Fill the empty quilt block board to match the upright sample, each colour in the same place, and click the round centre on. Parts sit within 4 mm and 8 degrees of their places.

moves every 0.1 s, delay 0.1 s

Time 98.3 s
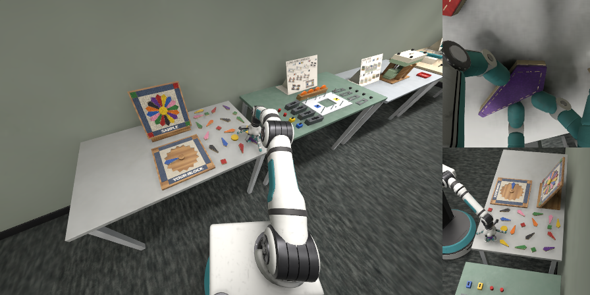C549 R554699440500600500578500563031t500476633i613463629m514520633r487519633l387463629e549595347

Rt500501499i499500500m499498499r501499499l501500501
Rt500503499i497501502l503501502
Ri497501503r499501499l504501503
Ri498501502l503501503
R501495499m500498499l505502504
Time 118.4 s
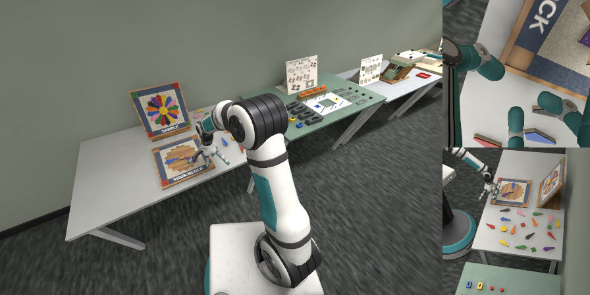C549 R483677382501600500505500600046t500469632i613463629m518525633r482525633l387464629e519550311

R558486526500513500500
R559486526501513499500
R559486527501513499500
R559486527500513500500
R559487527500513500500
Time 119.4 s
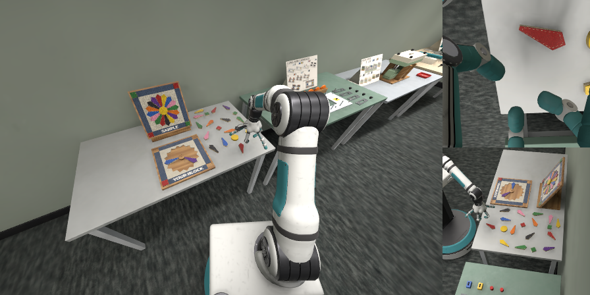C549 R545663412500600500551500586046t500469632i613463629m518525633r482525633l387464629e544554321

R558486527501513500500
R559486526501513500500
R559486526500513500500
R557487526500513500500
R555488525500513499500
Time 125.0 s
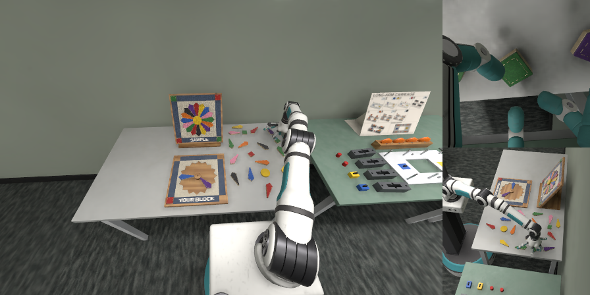C549 R602691439500600500584500555046t500469632i613463629m518525633r482525633l387464629e571604345

R498499498
hold
hold
hold
R500506499500501500500
R501514498
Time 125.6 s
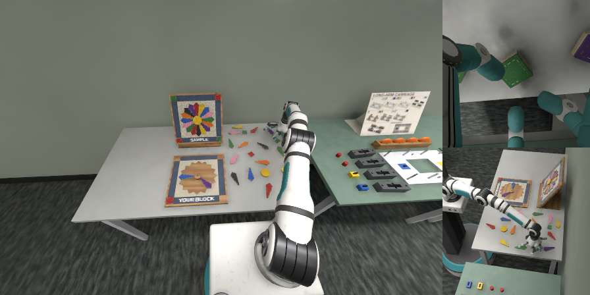C549 R601691439500600500584500555046t500469632i613463629m518525633r482525633l387464629e571603345

R501518498
R500515498m499498500r501498500
R500511498t500503501m497496500r503496500
R500506499m497496500
R500502499t500503500m497496500r503496500
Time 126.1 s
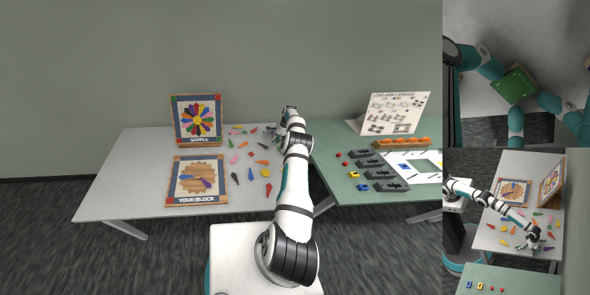C549 R602699438500600500584500554044t500470632i613463629m517524633r482524633l387464629e571608345

Rt500503500m497495500r503496500
Rt500502500m497495500r503496500
Rt500502499m499499499r501499499
Rt500503498i498501502l504501503
Ri497501503l505501504
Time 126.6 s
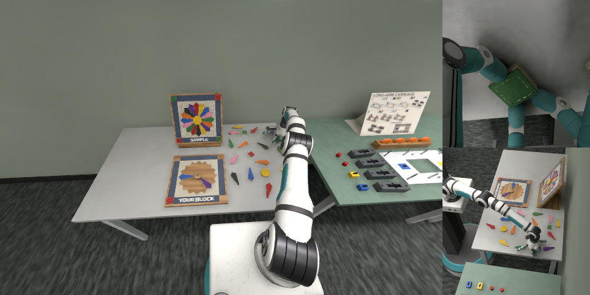C549 R602699439500600500584500554035t500472633i613463629m514520634r486520633l387464629e571608345

R499498499i496501504r500499499
R500494499m500498499l503501503
R499489498
R495481494500499500500t500502499i498501501r500498499l503501503
R490475488500498500500l504501503
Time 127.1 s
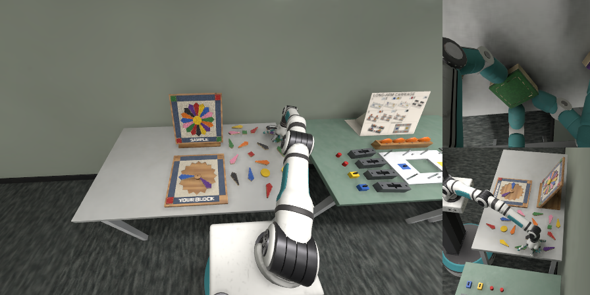C549 R601697438500600500584500554036t500473633i609465633m514521633r485521633l393465634e571607345

R482473481501495500500i498501501
R476475474501493501500i497501503
R471481468500491501500
R467490463500490501500
R462497460500489501500i501500499
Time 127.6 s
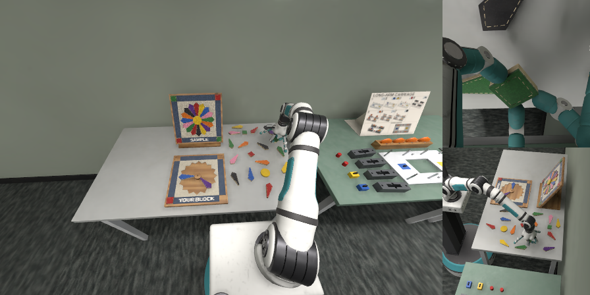C549 R590685426499600501577500564036t500473633i606466636m514521633r485521633l396466637e566580338

R458499456501488501500
R456500454501488501500
R456499453501487501500
R456499453500487501500
R457499453500487501500
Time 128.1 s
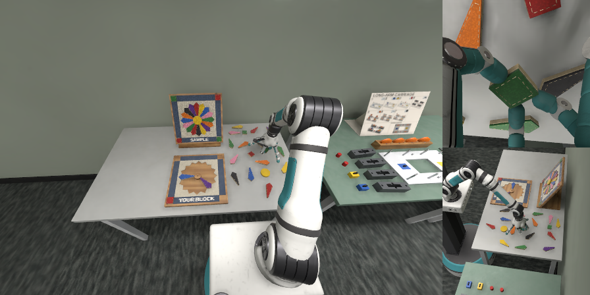C549 R568685403498600504560498580036t500473633i604467637m514521633r485521633l396466637e556559325

R457500454501487501500
R457500454501488501500
R457499454501488501500
R457499454501487501500
R457499454501487501500
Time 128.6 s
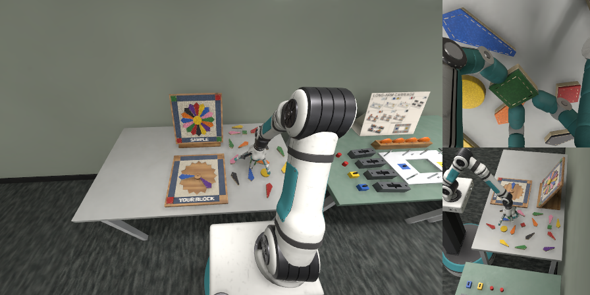C549 R545685378496600505540497591036t500473633i604467637m514521633r485521633l396466637e546546311

R457499454501487501500
R457499454501487501500
R457499454501487501500
R457500454502487501500
R457501454502487501500
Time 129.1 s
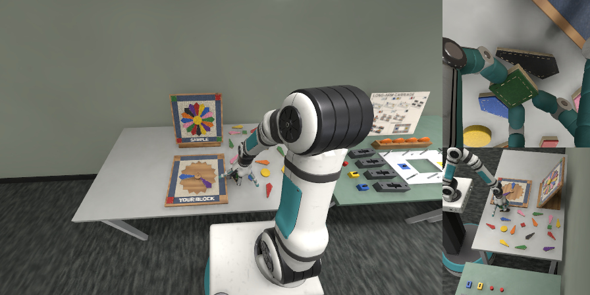C549 R519685352494600508515493599036t500473633i604467637m514521633r485521633l396466637e536537293

R458503455501488501500
R462508459501489501500
R469513466501491501500
R479513477500494501500
R487509487500496501500
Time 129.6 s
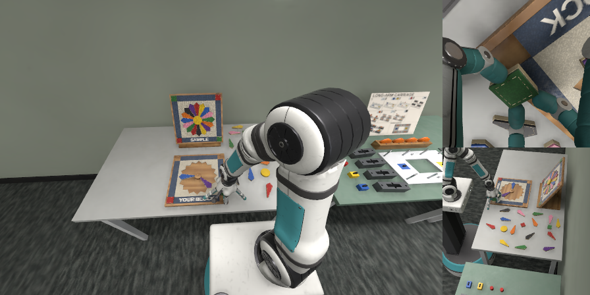C549 R502690333493599509497491600036t500473633i604467637m514521633r485521633l396466637e530536288

R495504494
R499501498
hold
hold
hold
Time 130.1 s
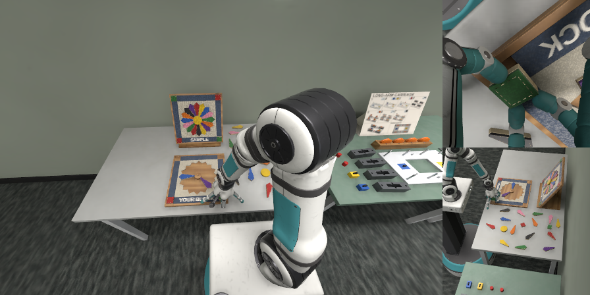C549 R500692331492599509495491599036t500473633i604467637m514521633r485521633l396466637e528537289

hold
R502499500
R502500501
hold
hold
R501499499
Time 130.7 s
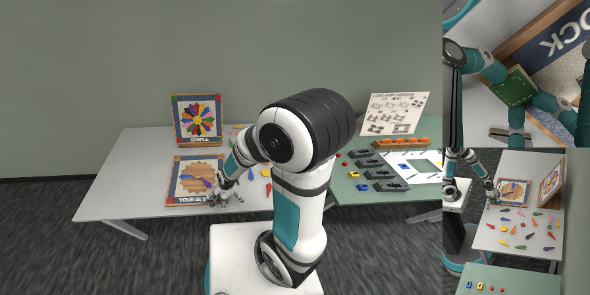C549 R500692331492599509495491599036t500473633i604467637m514521633r485521633l396466637e528537289

hold
R501502499
R502506498500499500500
R502507498
R501505499
R502503499
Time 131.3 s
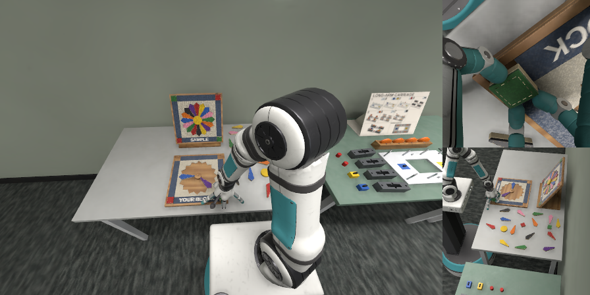C549 R500694331492599508494491599036t500473633i604467637m514521633r485521633l396466637e527538291

R504501497
hold
R502499498
R501500499498500499500
R501501499496500496500
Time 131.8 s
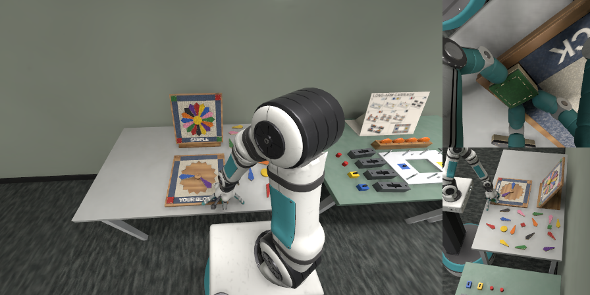C549 R501695330492599508494492600036t500473633i604467637m514521633r485521633l396466637e526538292

R501502499495500495500
R500502500495500495500i504498497m501498498r499498499
R500501500496500496500t500501500i502499499m500499500r500499500
R501500499498500497500t500499500i499500500m500500501r500499500
R501500499i499501501m500501500r500501500
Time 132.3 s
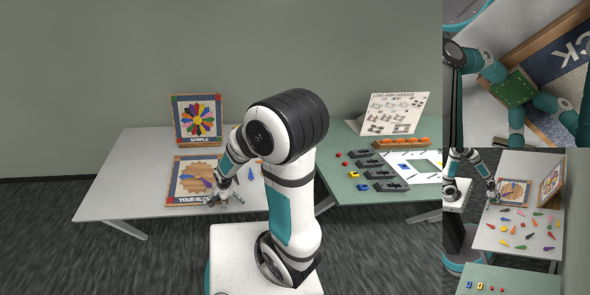C549 R501696330500600500494500600036t500473633i606466636m515521633r485521633l396466637e524540295

Rt500499500i498501501m501501500r499501500
Rt500498500
Rt500497500i499501501m502502500r498502500
R501497500t500497500m502503500r497503500
R501494500
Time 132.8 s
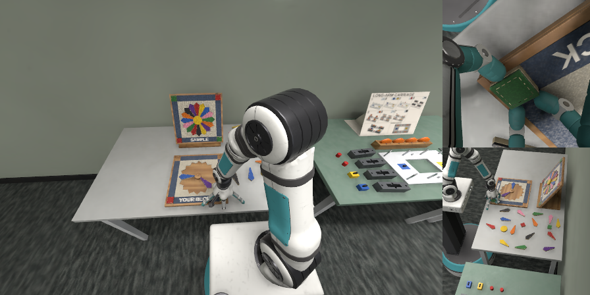C549 R501696330501600500494500600041t500470633i605466636m516523633r484523633l396466637e523540295

R501494500i498502502r499502500
Ri503499498m501501500r499501500l496499497
Ri506498495l494498495
Ri505498496l493498494
R501499499i507497493m500498500r501499500l493498494
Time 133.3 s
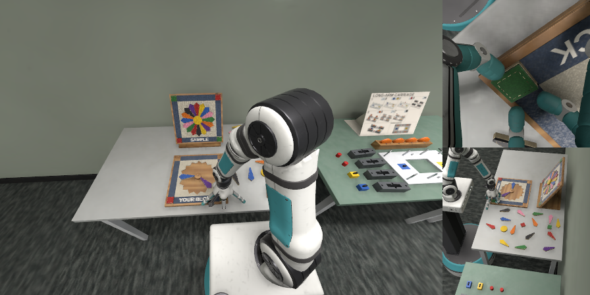C549 R501694330501600500494500600046t500469633i608465634m517525633r482525633l392465633e524539293

R501496499t500503500i505498495m499497500r502497500
R501492499t500501500i503499497m499498499r501498499l499500499
R503487501500503500500t500499500i502499498l499500499
R507485504500506500500t500501500r500499500
R514484510500513500500t500499500m499499500r501499500l499500500
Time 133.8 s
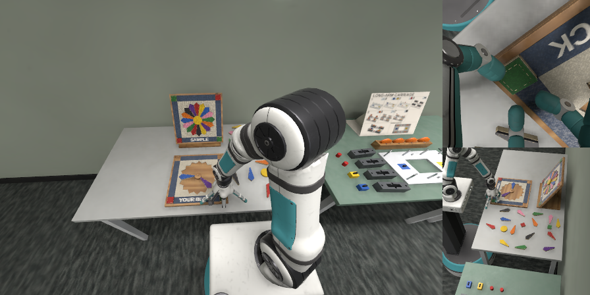C549 R502690331501600500497500600042t500469633i612464630m517523632r483523632l388464630e526538291

R522485517500520500500i497501503m499498500l503501503
R528489523500527500500t500502500i501500500m500500501r501500500l500500501
R532495525500531500500
R534498527501533500500m501501500
R535499527501533500500i501500499r499500500
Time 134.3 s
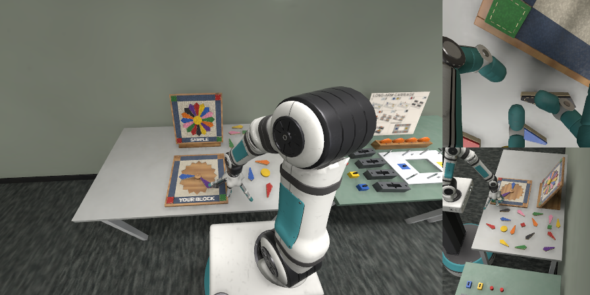C549 R515685341500600500540500592040t500472633i612464630m516522633r484523633l388464630e533536290

R535500528500534500500l498499498
R534500527500534499500
R534500527500533499500i502499498l498499498
R534501527501533500500
R532505525501531500500
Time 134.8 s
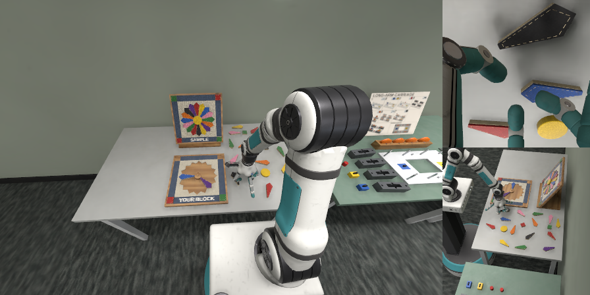C549 R532686356500600499586501551040t500472633i612464630m517523633r483523633l387463629e539539298

R529509522500527499500
R522510516500520499500
R514509510501513500500
R507505504501507500500
R503502501
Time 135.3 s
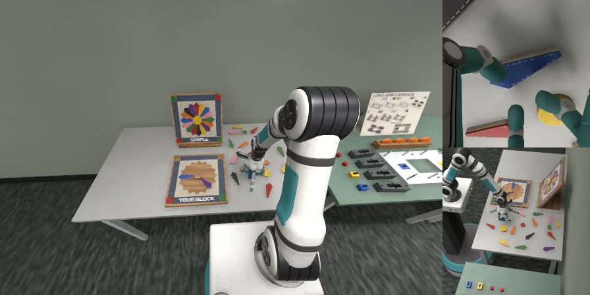C549 R544690366499600500599501514040t500472633i613463629m517523633r483523633l387463629e544544307

hold
hold
R500506499
R500514499
R500517500501499499500
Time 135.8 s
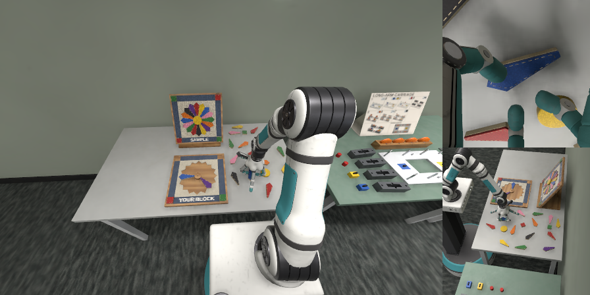C549 R544693366500600500599500513040t500472633i613463629m517523633r483523633l387463629e544545309

R500516500t500502500m499499500r501499500
R500511499t500505500m497496500r503496500
R501507499t500505500
Rt500505500m497496500r503496500
Rt500499500m497496500
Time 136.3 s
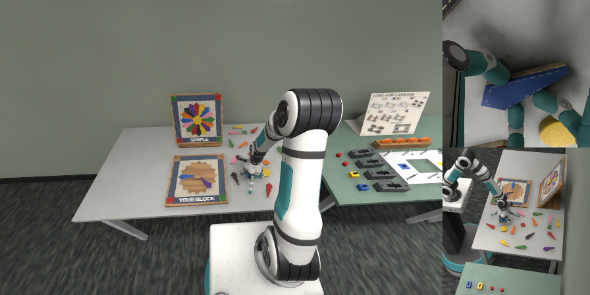C549 R544699366501600500599499514032t500476633i613463629m514520633r485520633l387463629e544548314

Rm497496500r500500499
Rt500502499i499500501m499499499r501498499l501500501
Rt500503498i497501502m501501499l503501503
Ri496501503m501501499r501498499l504501504
Rt500502499i497501503m500499499
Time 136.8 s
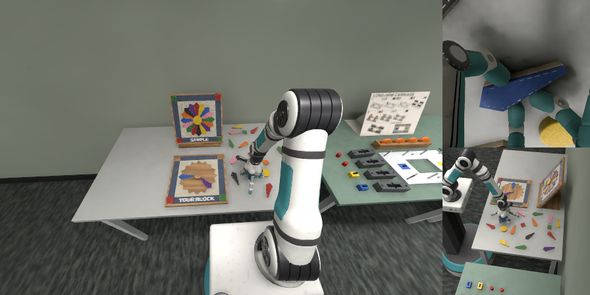C549 R544699366501600501599499514030t500477632i611464631m513518632r486519633l388463630e544548315

R501495499i495502504m499499500l503501503
R500490499i495502504
R496481500500496500500i497501503
R491475501500490500500i498501502r501498499
R483472502500482500500
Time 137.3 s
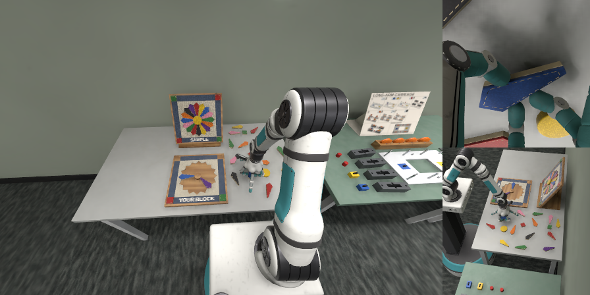C549 R542694366501600501598499518029t500477632i606466635m512518632r486519633l392465634e543546311

R475474504500474500500i499500500m500499499
R467483506499466500500
R463494507499462500500
R462500506500460500500i499500501
R462499506500460500500
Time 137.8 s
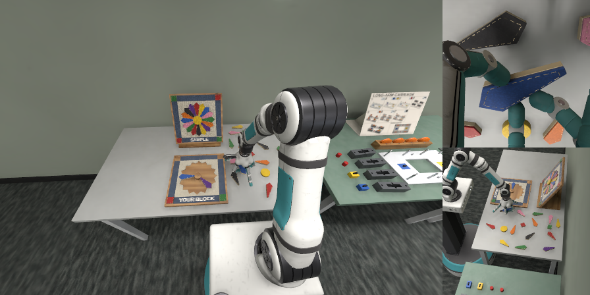C549 R527685369501600500573499568029t500477633i605466636m513518632r487519633l393465634e538543306

R462499506500460500500
R462499507500460500500
R462499507499460500500
R462499506499460500500
R462499506500460501500
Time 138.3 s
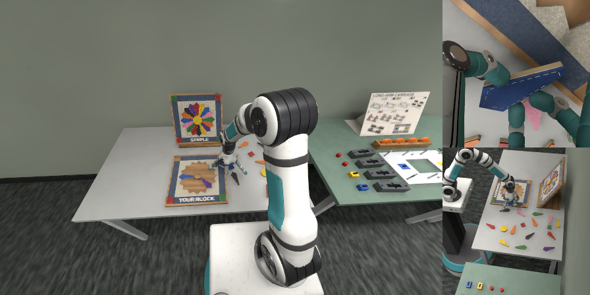C549 R506685373502600501507499600029t500477633i603466637m513518632r487519633l393465634e529546308

R462499506500460501500
R462500507500460500500
R463502507500461500500
R466506506500464500500
R471510504499469500500
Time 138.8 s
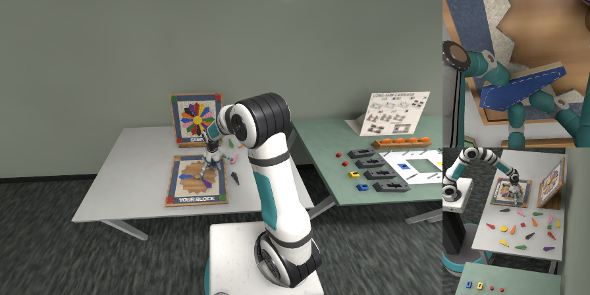C549 R485686377502600501439500579029t500477633i603466637m513518632r487519633l393465634e519551312

R480511503500478500500
R488508502500487501500
R495503501500494501500
hold
R501499499
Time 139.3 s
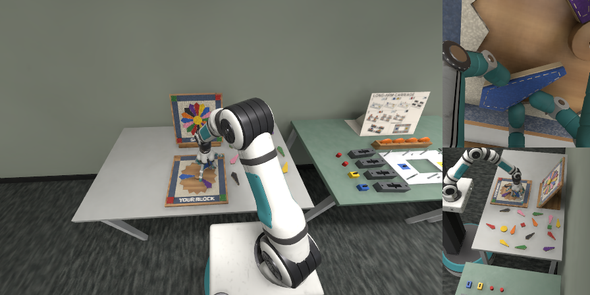C549 R477691378501600501418501558029t500477633i603466637m513518632r487519633l393465634e513556315

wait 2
R501499499t500501500r501497499
R501501499501499500500
R502505498501498501500
R501508497
R498507496
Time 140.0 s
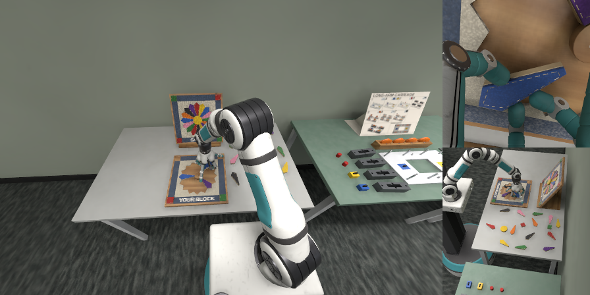C549 R477692378501600501417500556029t500476633i603466637m512517632r487518633l393465634e513556315

R495505494
R495502492
R497500494
R499499497
R500501499
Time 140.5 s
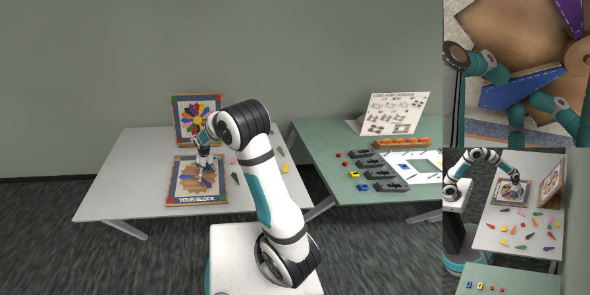C549 R475695375500600502417500556029t500476633i603466637m512517632r487518633l393465634e512557315

R501503499
R501503499r500499499
R501502499t500500501r500500501
Rt500499500m500501500r499501500
Rm501501500
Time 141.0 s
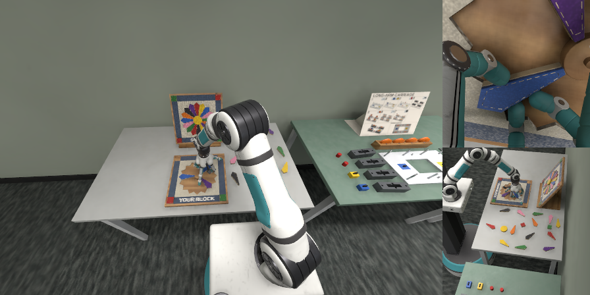C549 R475696375500600501417500556029t500476634i603466637m512517632r487518633l393465634e511558316

Rt500498499m501502500
Rm502502500r499501500
R501497499t500496500m503503500r497503500
R501494499m502503500
R501493499i501500499r498503500
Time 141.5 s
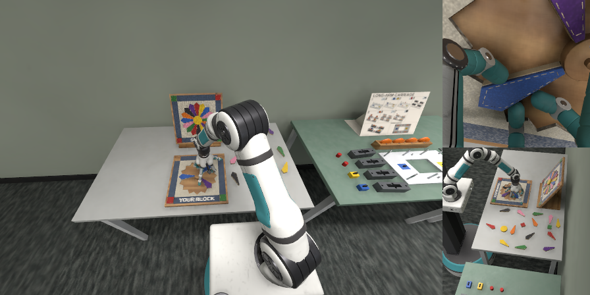C549 R475696375500600501417500556034t500474633i603466637m514520632r486520633l393465634e511558316

Ri505499496m501502501l497499497
Ri507498494l496499496
Rt500501500i507498494
Ri505498495
R501497499t500501499i503499497l495498495
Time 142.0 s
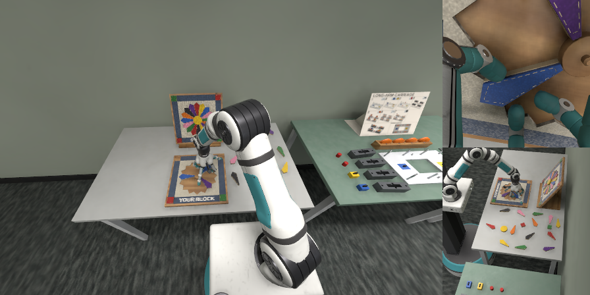C549 R475694375500600501417500556040t500472633i610464632m516522632r484523633l393465634e512557315

R501492499i502499498
R504488500500499500500
R510485502500498500500
R521484505500496500500l498500498
R534483510500493500500
